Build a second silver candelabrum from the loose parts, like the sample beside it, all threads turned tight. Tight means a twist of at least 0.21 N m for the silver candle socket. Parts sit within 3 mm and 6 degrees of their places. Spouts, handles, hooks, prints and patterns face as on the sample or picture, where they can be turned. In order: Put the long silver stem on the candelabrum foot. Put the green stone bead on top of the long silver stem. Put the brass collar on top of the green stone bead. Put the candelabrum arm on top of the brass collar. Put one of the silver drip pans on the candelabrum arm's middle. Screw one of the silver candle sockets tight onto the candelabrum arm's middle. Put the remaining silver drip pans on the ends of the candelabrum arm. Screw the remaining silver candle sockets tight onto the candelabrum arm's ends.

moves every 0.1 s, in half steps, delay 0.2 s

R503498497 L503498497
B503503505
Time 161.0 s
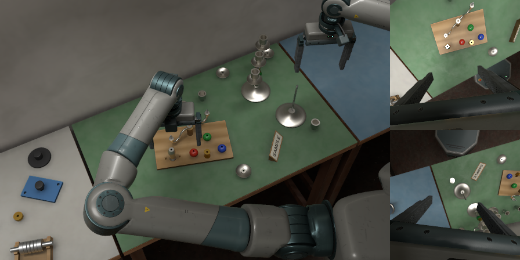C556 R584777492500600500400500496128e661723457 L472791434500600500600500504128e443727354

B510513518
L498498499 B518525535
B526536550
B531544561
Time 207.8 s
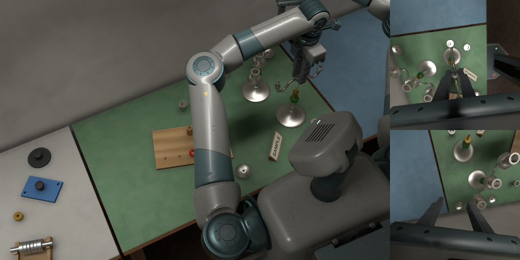C556 R570787546500600500401500489067e638734496 L573791493499600499544499410023e501737454

hold
L501510498
hold
hold
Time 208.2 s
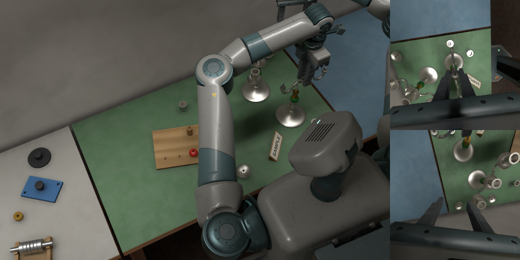C556 R570787546500600500401500489067e638734496 L576798496500600500543500410023e502741454

hold
hold
hold
L496496494
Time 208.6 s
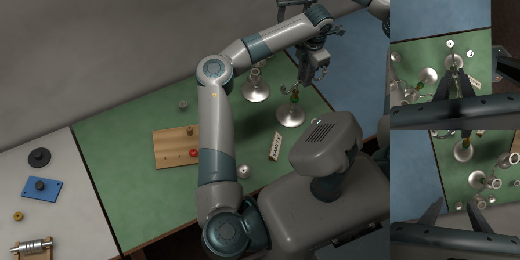C556 R570787546500600500401500489067e638734496 L576798496500600500543500410023e503741454

L494496494
hold
hold
hold
hold
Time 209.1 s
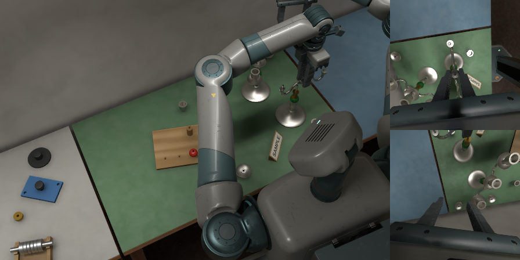C556 R570787546500600500401500489067e638734496 L576798495500600500543500410023e502741454

L488500498
L480504497
L475508498500502500500
L477510499
L486510497
L492510497
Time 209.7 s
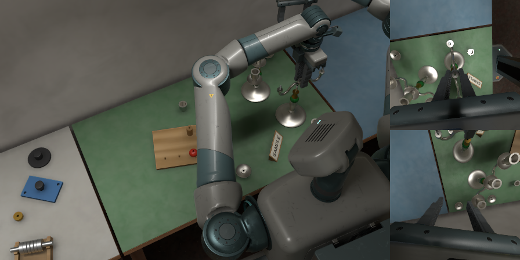C556 R570787546500600500401500489067e638734496 L573799496500600500543500410023e499742454

L497512497
L499514497
L499520497
L499528497
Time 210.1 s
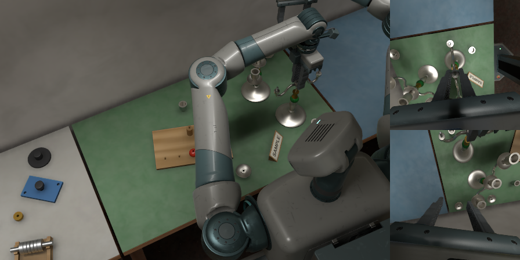C556 R570787546500600500401500489067e638734496 L572802496500600500543500410023e498744455

L499534497
L499534497
L499528497
L499520497
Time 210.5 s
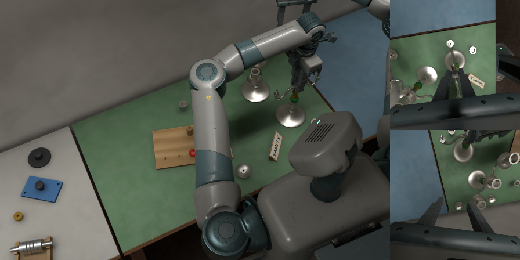C556 R570787546500600500401500489067e638734496 L572806496500600500543500410023e498747455

hold
hold
hold
L499500497500500500515
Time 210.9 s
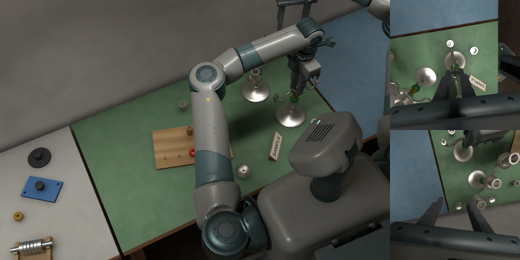C556 R570787546500600500401500489067e638734496 L572810496500600500543500410023e497749455

hold
hold
L499498496
R497496497 L499494496
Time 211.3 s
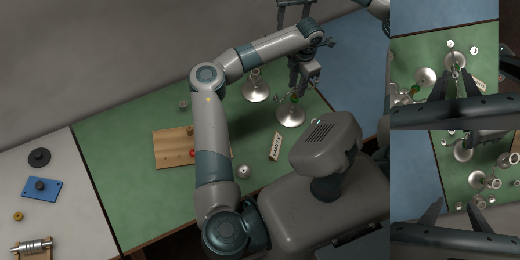C556 R570787546500600500401500489067e638734496 L572810496500600500543500410038e497749455

R484494497500502500500 L499482496500498500500
R465492497500504500500 L497466495500496500500
R435490497500508500500 L493436496500492500500e502460494
R406488498500510500500 L482414492500488500500
R380490498500512500500 L458408482502478501500
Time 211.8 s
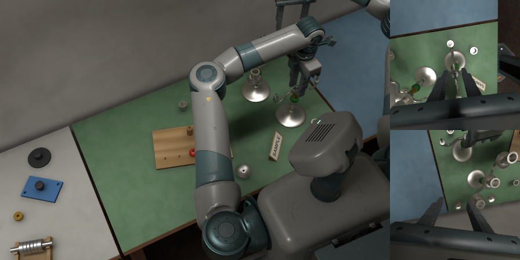C556 R567787546500600500400500491067e634733496 L572807496500600500544500410038e497746455

R366496497500514500500 L430422470500468500500
R361506498502516501500 L403458461500462500500
R359518499502516501500 L385496459500456500506e384498476
R365534501502516501500 L375524462500456500500e375512471
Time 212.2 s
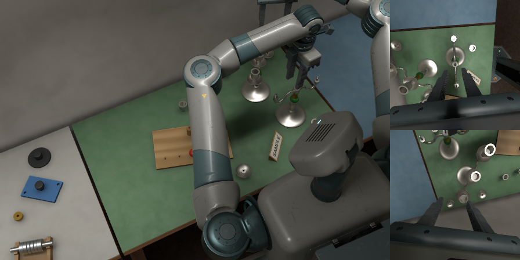C556 R549786546500600499400500497067e614732498 L565794493500600500555500416038e488739453

R369550500502516501500 L374538468500454500500
R382568499502514501500 L372544478498454499500
R396586497502512501500 L372546487498454499500
R418604498502510501500 L372548499498454499500
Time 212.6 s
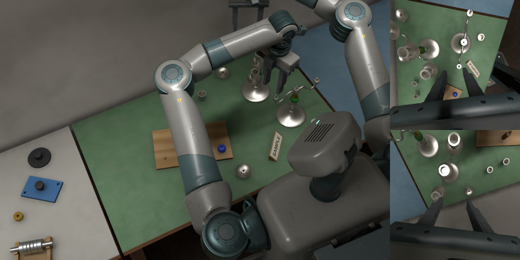C556 R527792547500600499400500507067e593736496 L545798488500600501574501433044e468741448

R437620498502508501500 L371548507500454500500
R460630499 L372548516499454502500
R475634498502504501500 L373546525499454502500e425526458
R488630498 L376546530499454502500e435530461
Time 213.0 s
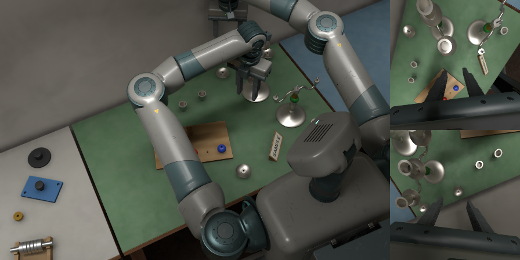C556 R514809547500600500401500512067e580747494 L524805489501600500589500454044e452747441

R497622497 L376546536500456500500e443528464
R501600496 L377546539500456500500
R501574496500500500500 L377546541500456500500
R501542496 L379546540501456503500
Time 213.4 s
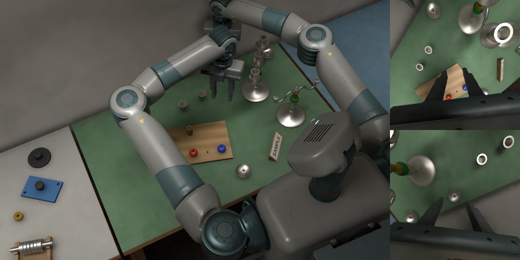C556 R511830547500600500401500513067e579758495 L504813494500600500597500477044e442751435

L379546540501456503500
L389548537501458503500
L401550532502460501500
L432548521502468501500
